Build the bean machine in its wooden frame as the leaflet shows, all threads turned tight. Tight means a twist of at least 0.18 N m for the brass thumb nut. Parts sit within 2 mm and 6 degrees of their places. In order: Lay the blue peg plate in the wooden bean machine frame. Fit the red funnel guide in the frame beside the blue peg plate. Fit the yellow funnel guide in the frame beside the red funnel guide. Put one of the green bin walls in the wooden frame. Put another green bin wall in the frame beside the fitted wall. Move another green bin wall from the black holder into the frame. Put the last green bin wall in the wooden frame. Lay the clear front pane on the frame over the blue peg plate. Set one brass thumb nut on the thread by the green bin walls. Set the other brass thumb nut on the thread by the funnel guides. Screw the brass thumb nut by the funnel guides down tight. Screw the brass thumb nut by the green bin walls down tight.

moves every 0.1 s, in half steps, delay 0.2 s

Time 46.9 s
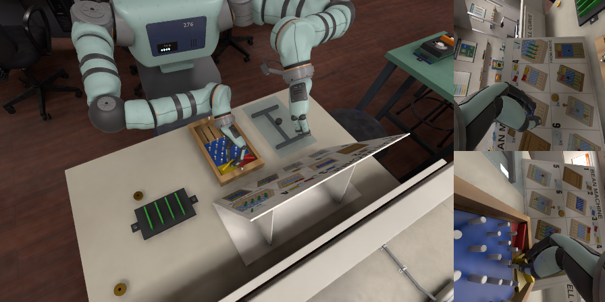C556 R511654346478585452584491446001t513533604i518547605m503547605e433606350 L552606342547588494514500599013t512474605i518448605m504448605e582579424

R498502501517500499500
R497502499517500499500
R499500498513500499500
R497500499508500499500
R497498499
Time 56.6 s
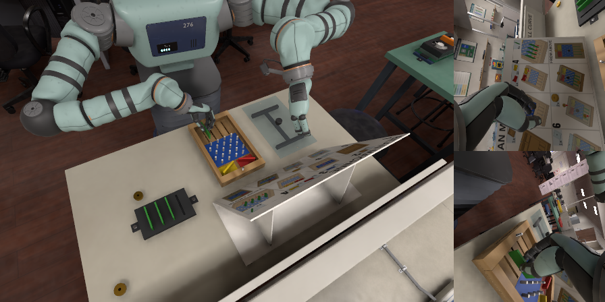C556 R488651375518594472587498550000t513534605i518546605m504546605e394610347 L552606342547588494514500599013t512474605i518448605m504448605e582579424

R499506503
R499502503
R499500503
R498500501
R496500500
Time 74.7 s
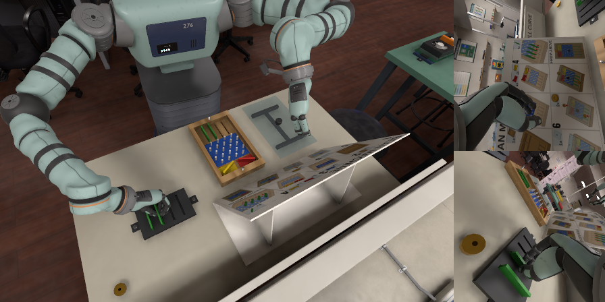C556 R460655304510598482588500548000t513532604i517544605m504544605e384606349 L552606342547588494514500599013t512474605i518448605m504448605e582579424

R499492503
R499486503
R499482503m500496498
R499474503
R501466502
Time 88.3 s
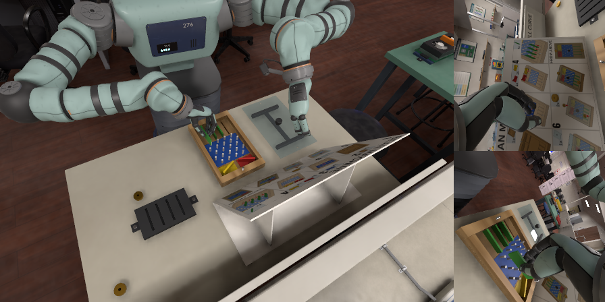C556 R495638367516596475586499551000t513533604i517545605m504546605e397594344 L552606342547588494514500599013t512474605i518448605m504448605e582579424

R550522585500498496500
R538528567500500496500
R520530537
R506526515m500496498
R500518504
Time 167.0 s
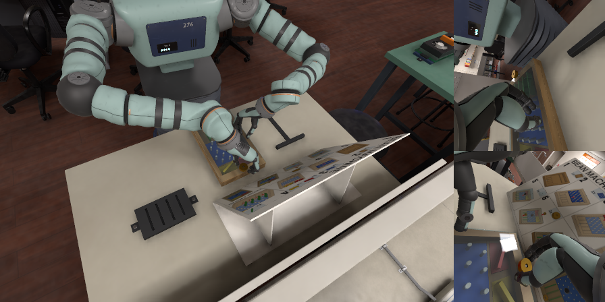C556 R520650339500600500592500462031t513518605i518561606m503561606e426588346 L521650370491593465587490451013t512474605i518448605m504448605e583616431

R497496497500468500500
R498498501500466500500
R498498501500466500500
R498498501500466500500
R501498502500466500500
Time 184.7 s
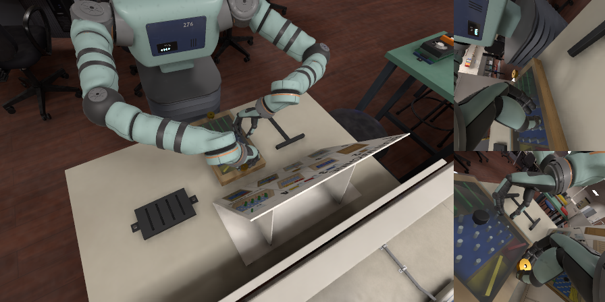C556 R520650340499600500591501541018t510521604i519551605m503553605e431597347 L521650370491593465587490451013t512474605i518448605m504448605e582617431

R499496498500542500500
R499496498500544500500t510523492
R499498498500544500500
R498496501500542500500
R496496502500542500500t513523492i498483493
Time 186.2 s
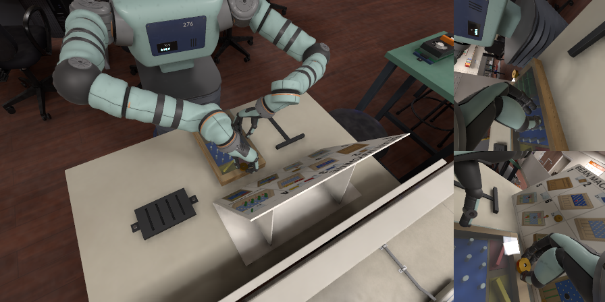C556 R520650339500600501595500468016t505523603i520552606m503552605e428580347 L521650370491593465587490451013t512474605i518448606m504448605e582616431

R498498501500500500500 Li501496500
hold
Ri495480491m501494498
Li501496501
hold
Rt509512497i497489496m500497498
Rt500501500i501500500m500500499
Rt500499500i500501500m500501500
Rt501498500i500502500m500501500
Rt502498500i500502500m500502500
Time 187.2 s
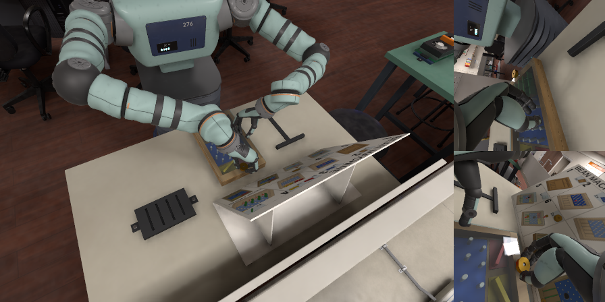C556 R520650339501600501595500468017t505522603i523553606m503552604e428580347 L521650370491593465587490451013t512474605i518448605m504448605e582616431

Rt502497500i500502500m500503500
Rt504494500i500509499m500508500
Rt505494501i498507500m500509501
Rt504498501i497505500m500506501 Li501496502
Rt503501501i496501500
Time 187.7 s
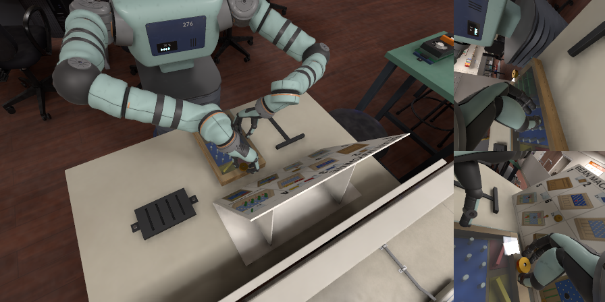C556 R520650339500600501595500468033t510516604i522561606m503561605e428580347 L521650370491593465587490451013t512474605i518448605m504448605e582616431

Rm501500500
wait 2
R500494504500502500500
R498490505498504501500
R497484503 Li501495501
R499478503
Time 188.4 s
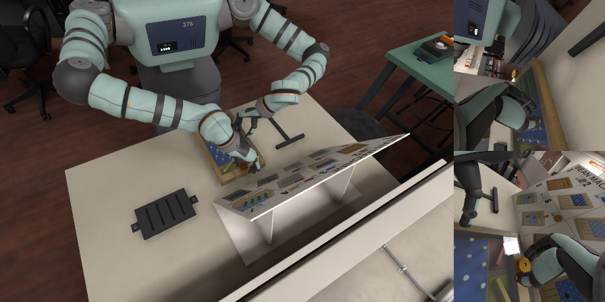C556 R520649339500600500594500467031t512517604i518561605m504561605e428579347 L521650370491593465587490451013t512474605i518448606m504448605e582616431

R501474502
R496466506501496502500
R475452528501484502500 Li501495501
R454440550500470500500
R446436561500462500500
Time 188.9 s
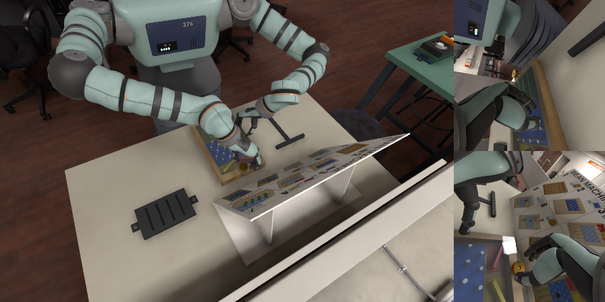C556 R518640342499600500596501472031t512517604i518561605m504561605e425574347 L521650370491593465587490451013t512474605i518448606m504448605e582616431

R444436566502456499500
R445440570503452501500
R446444571501450502500
R450452572501446502500
R454464570503444501500
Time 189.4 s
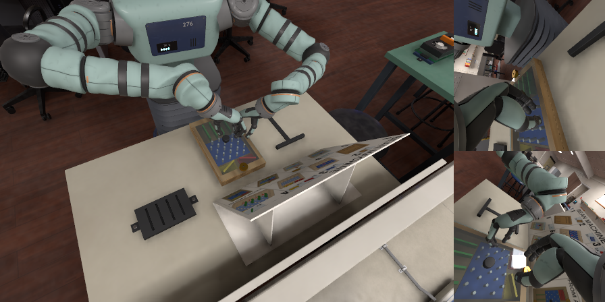C556 R503624360500600499599500513031t512517604i518561605m504561605e408568347 L521650370491593465587490451013t512474605i518448605m504448605e582616431

R459478566503444501500
R467490560503444501500e496518495
R474504555503444501500
R479516553500444500500
R488530547500444500500
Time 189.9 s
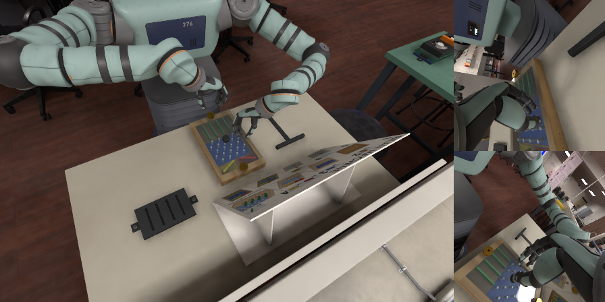C556 R493619375500600499582500557031t512517604i518561605m504561605e404571346 L521650370491593465586490451013t512474605i518448605m504448605e582616431

R494542542501446502500
R502554539501446502500
R507564532500446500500
R510562524500456500500
R510554518500466500500
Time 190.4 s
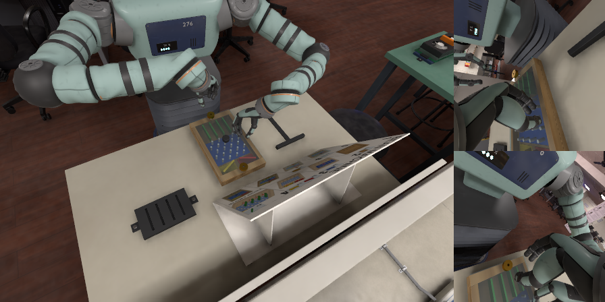C556 R491633388500600499537501593031t512517604i518561605m504561605e416585344 L521650370491593465587490451013t512474605i518448605m504448605e582616431

R507538512500476500500
R503524507500486500500
R500510504500494500500
R501500502500498500500
hold
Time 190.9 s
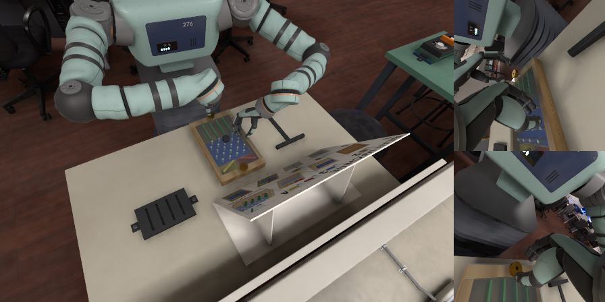C556 R493643391500600500517500599031t512517604i518561605m504561605e423593345 L521650370491593465587490451013t512474605i518448605m504448605e582616431

R498498501
hold
hold
hold
R499506498t501503500i499498500m500499500
R499516498t501507499i499495499m500498499
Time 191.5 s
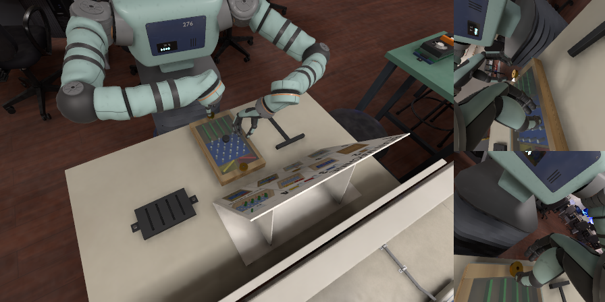C556 R493643391500600500516500599031t512517604i518561605m504561605e423593345 L521650370491593465587490451013t512474605i518448605m504448605e582616431

R499518498t500502500i500498500m500499500
R498516501t500499500i500501500e500508500
R498514501e500506500
R496510502e496508500
R478504505t500499500e481504497
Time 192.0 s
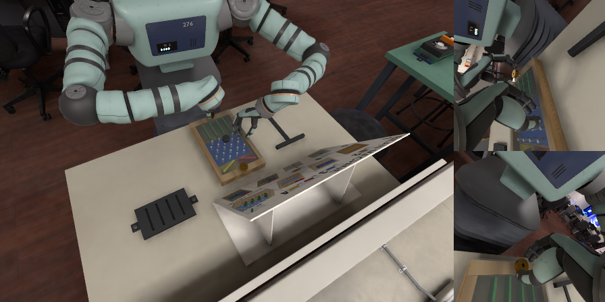C556 R493648390500600500516500599028t513520604i518560605m504560605e423596345 L521650370491593465587490451013t512474605i518448605m504448605e582616431

R463500505
R471500498
R489498490
R515498485
R536498487
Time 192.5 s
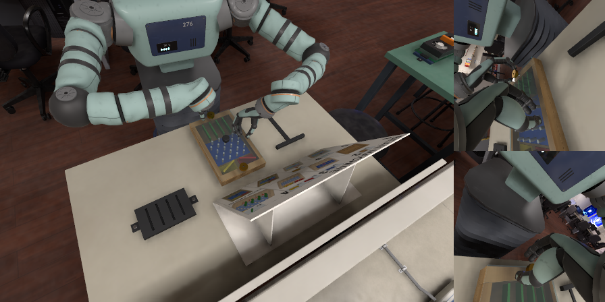C556 R487649390500600500516500599029t512519604i518560605m504560605e418596345 L521650370491593465587490451013t512474605i518448605m504448605e582616431

R540498482
R536498482m499495499
R531498506i499495499m499495499
R521498532i499491499m500498500
R491498534m500500501
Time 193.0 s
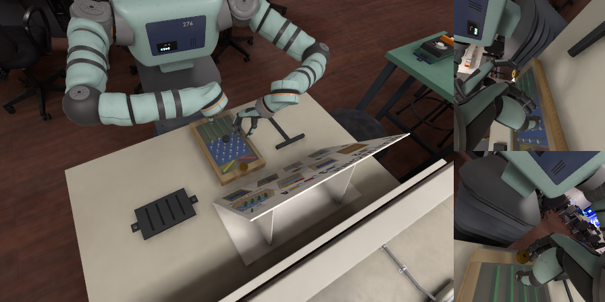C556 R497649389500600500516500599029t512519604i518562605m503560605e426597346 L521650370491593465587490451013t512474605i518448605m504448605e582616431

R465498524i500499500m500501500
R458498518
R462498519t504504500
R469498494t505508500i500501500
R479498468t504509499 Li501496501
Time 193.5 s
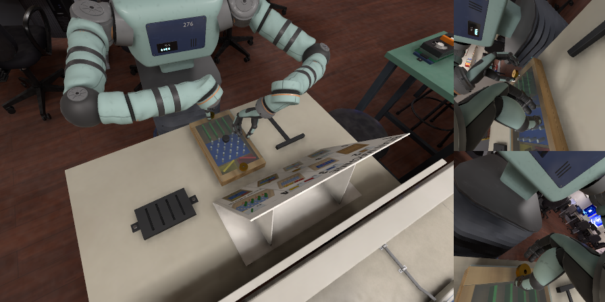C556 R489649394500600499516501599032t512515605i517559605m503560605e422597345 L521650370491593465587490451013t512474605i518448605m504448605e582616431

R505498467t501503500
R532498478t499500500
R540498481
R537498484t499499500m500495499
R532500508t500499500m500495499e531496506
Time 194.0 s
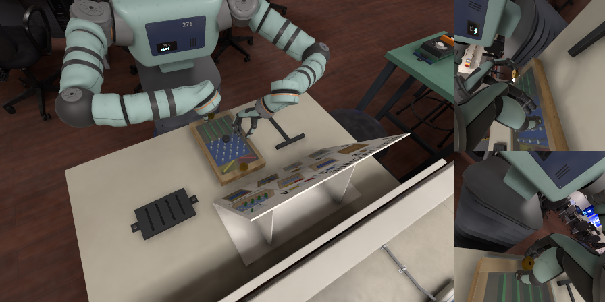C556 R494649387500600500516500599032t513519604i518567606m503562606e423597345 L521650370491593465587490451013t512474605i518448605m504448605e582616431

R521500532i499491500m500498500
R493498534i500495500
R467496523i500499500m500501500
R458498518
R461498517i500501500
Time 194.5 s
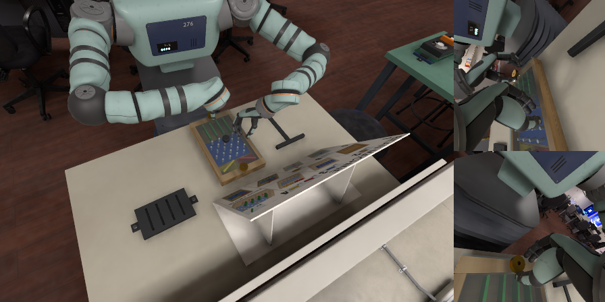C556 R494649393500600499516501599031t509515605i518559605m503560605e425596346 L521650370491593465587490451014t512474605i518447605m504448605e582616431

R467498495t505508500
R478498468t503508499
R507498466t501503500 Li501496502
R534498479t499500500
R540498482t499499500
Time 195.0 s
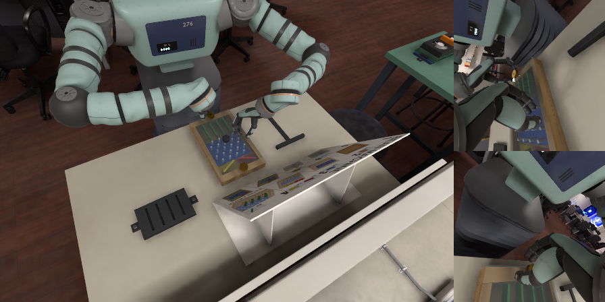C556 R489649389500600500516500599029t513520604i518560605m504564606e419596345 L521650370491593465587490451013t512474605i518449605m504448605e582616431

R537498484m500495499
R531498506m500495499 Li501494501
R521498532i499492499m500498500
R491498534m500500501
R465498524i500499500m500501500
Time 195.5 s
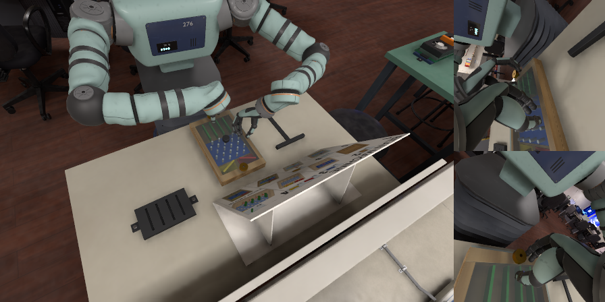C556 R497649391500600500516500599028t513519604i518560605m504559605e428597347 L521650370491593465587490451013t512474605i518448606m504448605e582616431

R458498518i500501500
R461498517t505504500e472496495
R467498495t506508500e469494494
R478498468t504509499
R507500466t501502500
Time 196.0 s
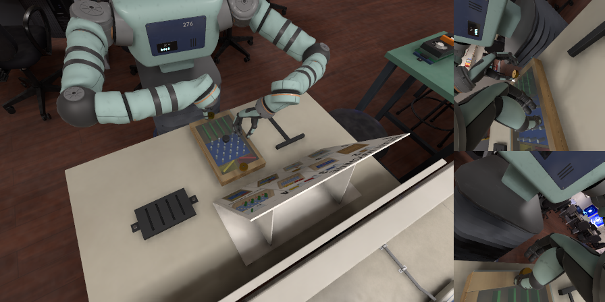C556 R488649392500600499516500599030t513518605i518560605m504560605e420596345 L521650370491593465587490451013t512474605i518448605m504448605e582616431

R533498477t499500500
R540498482
R537498484t499499500m499495499
R531498506m500495499
R521498532i499492499m500498500 Li501494501
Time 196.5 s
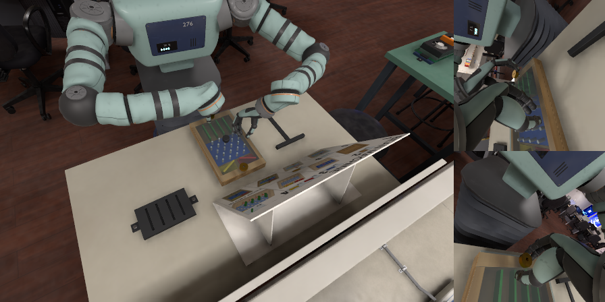C556 R496649387500600500516500599032t513519604i518566606m503561605e425596346 L521650370491593465587490451013t512474605i518448605m504448605e582616431

R491498534m500500501
R465498524i500499500m500501500
R458498518
R463498520t504504500
R477498517t505508500
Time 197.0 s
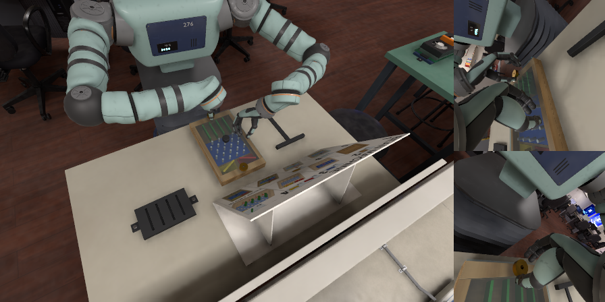C556 R491649394500600499516501599036t510512605i518560605m503560605e423596345 L521650370491593465587490451014t512474605i518447605m504448605e582616431

Rt504509499 Li501496502
Rt501504499
R500498500t499500500
R498498496
R490498478
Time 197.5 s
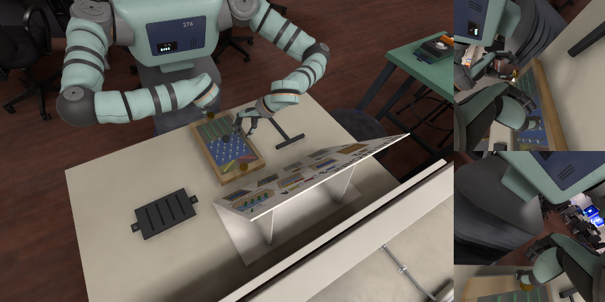C556 R489649395500600500516500599028t514519604i518560605m503560605e422596345 L521650370491593465587490451013t512474605i518448606m504448605e582616431

R485498461
R505498467
R532498479
R540498482 Li500494501
R537498484m499495499
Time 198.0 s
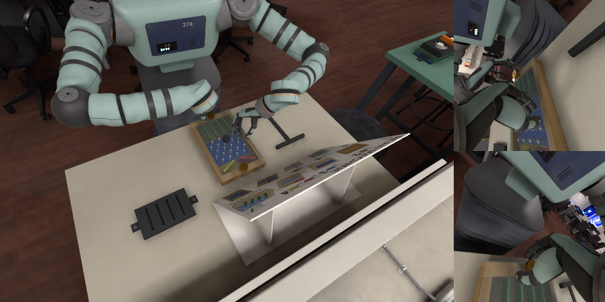C556 R491649388500600500516500599031t513518604i518560605m504565606e421597345 L521650370491593465587490451013t512474605i518449606m504448605e582616431

R531498506m500495500
R521498532i499492499m500498500e527496506 Li501494501
R491498534m500500501e502494499
R465498524i500499500m500501500e473498494
R458498518i500501500
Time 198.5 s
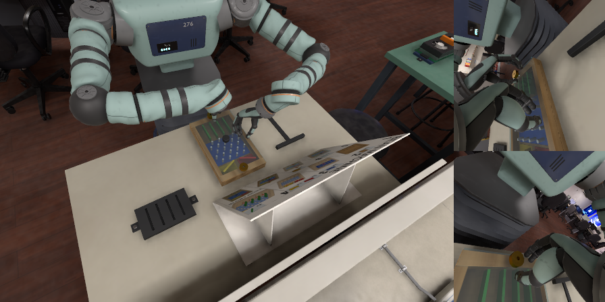C556 R495649392500600499516501599030t511517605i518559605m503560606e427596346 L521650370491593465587490451014t512474605i517447605m504448605e582616431

R461498517t504504500
R467498495t506508500
R478498468t504509499
R505498467t501503499 Li501495502
R532498479t499500500
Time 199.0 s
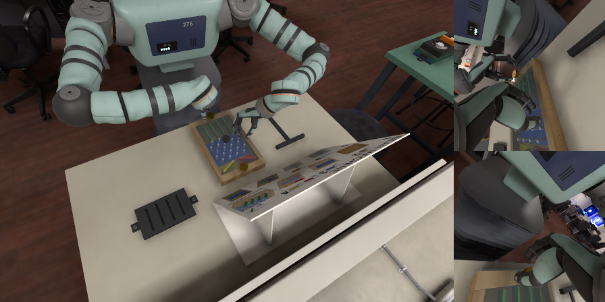C556 R487649391500600500516500599029t513519605i518560605m503560605e418596345 L521650370491593465586490451014t512474605i518448605m504448605e582616431

R540498482 Li501495502
R536498482m500495499
R531498506i499495500m500495499
R521500532i499491500m500498500
R493498534m499500500
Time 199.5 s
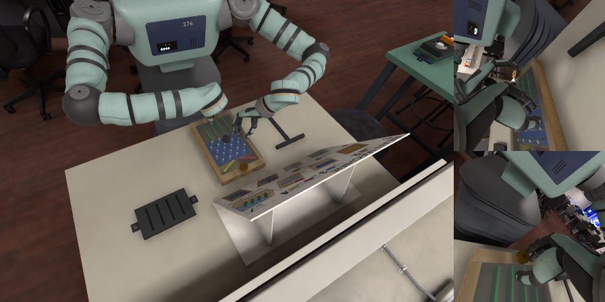C556 R497649389500600500516500599029t513519605i518562606m504559605e426597346 L521650370491593465587490451013t512474605i518448605m504448605e582616431

R467496523i500499500m500501500
R459498520
R460498518t504503500
R466498493t506508500i500501500e467496495
R478498468t504509499e470494496
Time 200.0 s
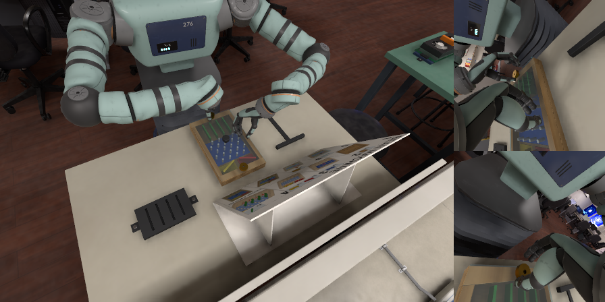C556 R490649394500600499516501599035t510512605i518559606m504560605e422596345 L521650370491593465586490451013t512474605i518448606m504448605e582616431

R506498469t501503500
R534500479
R541498480t499499500 Li501494501
R536498482
R529498507m500495499
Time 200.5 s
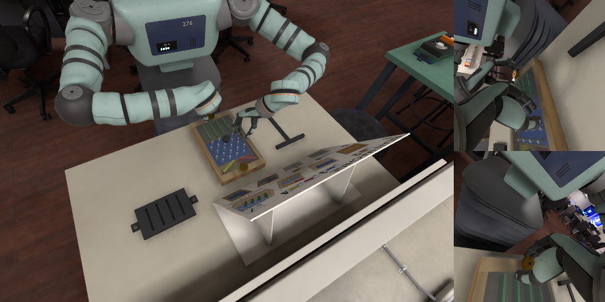C556 R494649387500600500516500599033t513519605i519567606m504562606e423596346 L521650370491593465587490451013t512474605i518448605m504448605e582616431

R521498532i499491499m500498500
R493498534m499500500
R465498524i500499500m500501500
R457498521i500501500
R460498518
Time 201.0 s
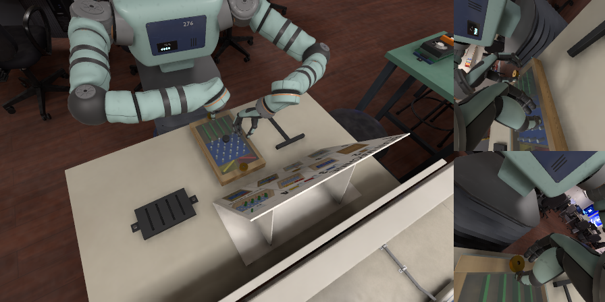C556 R494649392500600499516501599031t509515605i517559605m503560605e425596346 L521650370491593465587490451014t512474605i518447605m504448605e582616431

R467498495t505508500
R479498468t504508499
R507498466t501502500
R532498478
R540498482t499499500
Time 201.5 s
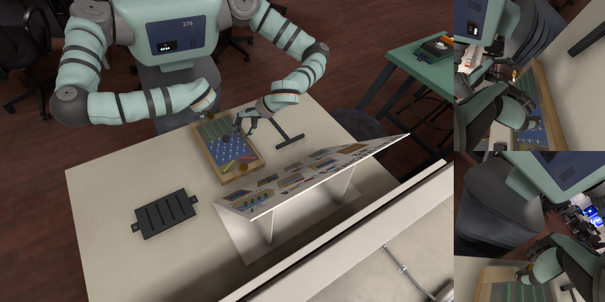C556 R488650389500600500516500599028t514519604i518560605m504561605e419596345 L521650370491593465586490451013t512474605i518448605m504448605e582616431

R537498484m499495499
R531498506m499495499
R521500532i499492499m500498500e527496506
R493498534m501500500
R465496524i500499500m500501500
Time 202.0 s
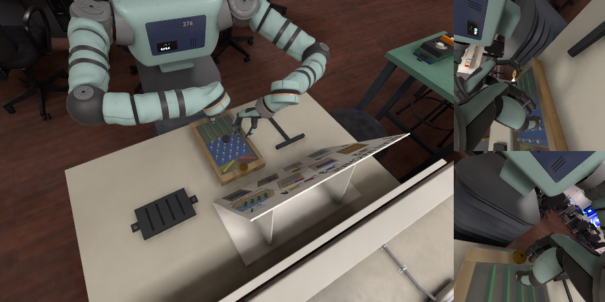C556 R497650391500600500516500599028t513519604i517560605m503559605e428596347 L521650370491593465587490451014t512474605i518447605m504448605e582616431

R458498518 Li501495502
R461498517t504504500i500501500
R467498495t505508500
R478498468t503509499
R507498466t501503500
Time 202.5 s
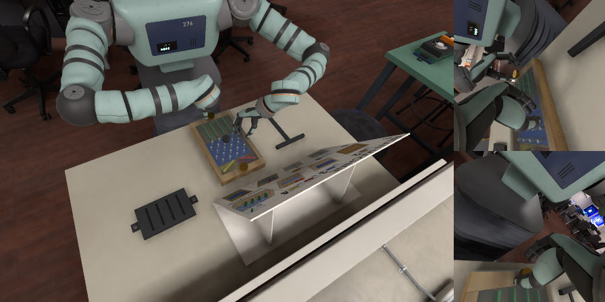C556 R488650392500600499516500599030t513518605i517560605m503560605e420595345 L521650370491593465586490451013t512474605i518448606m504448605e582616431

R533500477t499500500
R540498482
R537498484m500495499
R531500506t500499500m500495499
R521498532i499492499m500499500
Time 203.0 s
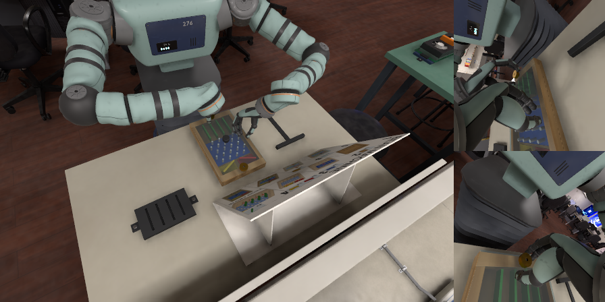C556 R496650387500600500516500599031t513519605i518566606m503561605e425596346 L521650370491593465587490451013t512474605i518448606m504448605e582616431

R491498534
R465498524i500499500 Li501494501
R458498518
R463498520t504504500
R477498517t505508499
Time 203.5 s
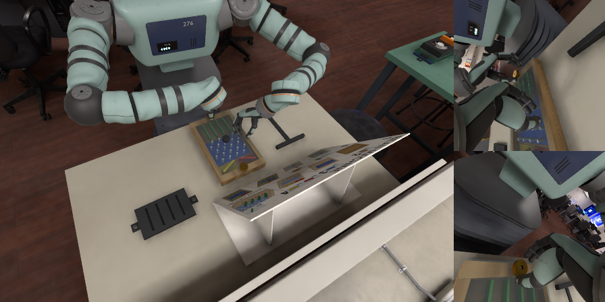C556 R491650394500600499516501599036t510511605i517560605m503560605e424596346 L521650370491593465586490451014t512474605i518447605m504448605e582616431

Rt504510499 Li501494501
Rt501505499
Rt500501500
R497498497t499499500
R489498479e483494496
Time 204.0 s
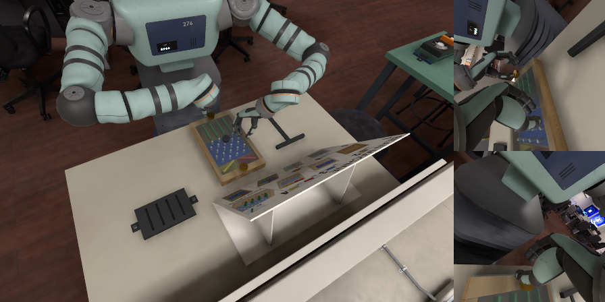C556 R489650395500600500516500599027t514520604i517560605m503560605e422596345 L521650370491593465587490451014t512474605i518447605m504448605e582616431

R485498461
R507498466
R532496479 Li501495502
R540496482
R537498484m500495499 Li501494502
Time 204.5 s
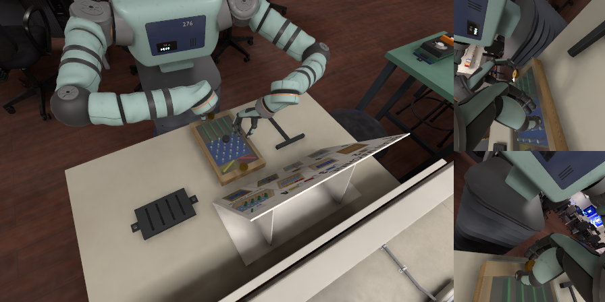C556 R491650388500600500516500599030t513519604i518560605m504565606e421596345 L521650370491593465586490451013t512474605i518448605m504448605e582616431

R531500506m500495499
R521500532i499492499m500499500
R491498534
R465496524i500499500
R459498520i500501500
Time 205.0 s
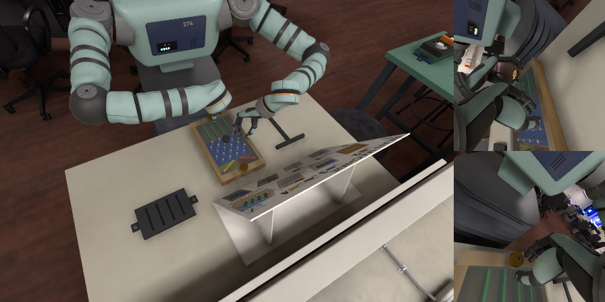C556 R496650392500600499516501599028t513519604i517559605m503560605e427596347 L521650370491593465587490451014t512474605i518448605m504448605e582616431

R462498519t504504500
R467498495t505508500
R478498468t503509500
R505498467t501503500
R532498478t499500500 Li501494501
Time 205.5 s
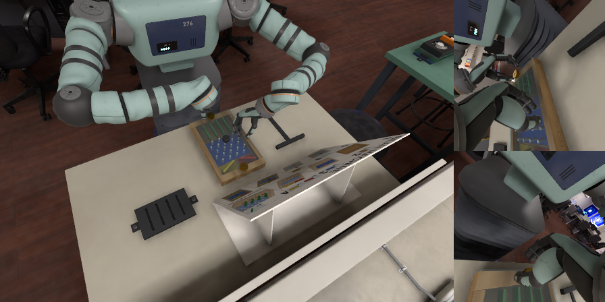C556 R487650391500600500516500599029t513519604i517560605m503560605e419596345 L521650370491593465587490451013t512474605i518448605m504448605e582616431

R540498481
R537498484m500495499
R531498506i499495500m500495499e531496506
R522500532i499491499m500498499e528496505
R494498535
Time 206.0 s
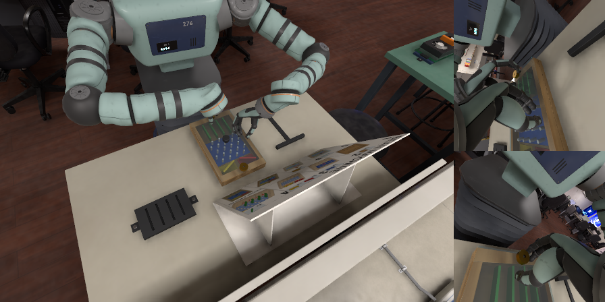C556 R497650389500600500516500599029t513519604i518562606m503560605e426596346 L521650370491593465587490451013t512474605i518448605m504448605e582616431

R465496524i500499500m500501500
R458498518
R462498519t506502500i500501500
R472498501t511507500
R489496481t509511499
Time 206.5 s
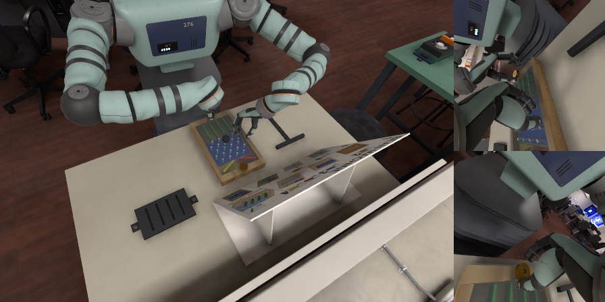C556 R490650394500600499516501599037t507510605i518560605m503560605e423595345 L521650370491593465587490451014t512474605i518447605m504448605e583616431

R512496477t504506500 Li501495502
R525498487t500501500
R518498496t498499500
hold
hold
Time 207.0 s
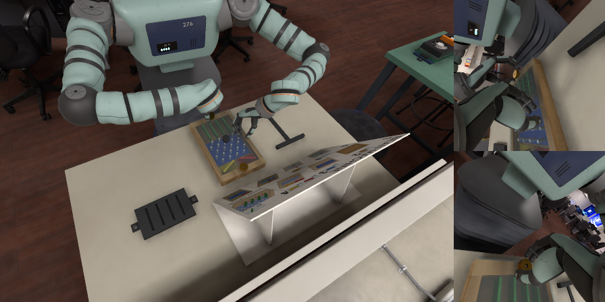C556 R493650390500600500516500599028t514519604i518560605m503560605e423596345 L521650370491593465587490451013t512474605i518448606m504448605e582616431

hold
R500500500t499499500i500501500m500501500
R502500499
hold
hold
hold
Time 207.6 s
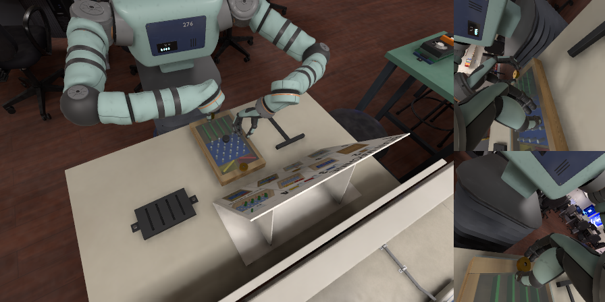C556 R493650390500600500516500599030t512518604i518561605m503561605e424596346 L521650370491593465587490451013t512474605i518448606m504448605e582616431

Rt500504500i500496500m500495500
Li501494501
Ri500496500m500495500
Rt500499500i500496500m500495500
Ri500501500m500495500
Ri501500500m500499500
Rt501509499i500494499m500498499
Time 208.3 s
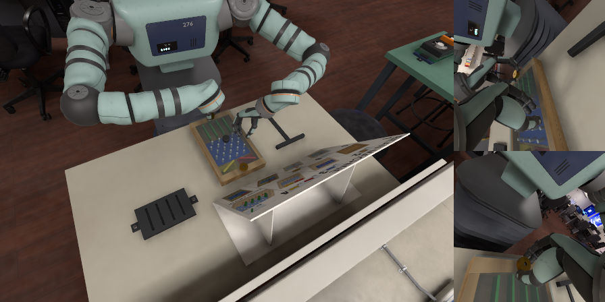C556 R493650390500600500516500599024t512519604i518558605m503554606e424596346 L521650370491593465587490451013t512474605i518448605m504448605e582616431

Rt502517496i499489497m500496498
R498498501502512499500t501511497i499493498m500497498
R498498501502530499500t501511497i499493498m500496498
R500498500500542500500t501513496i500491497m501495498
R500498500500544500500t502515496i500490497
R498496501500544500500t503516496i499489497e472482497
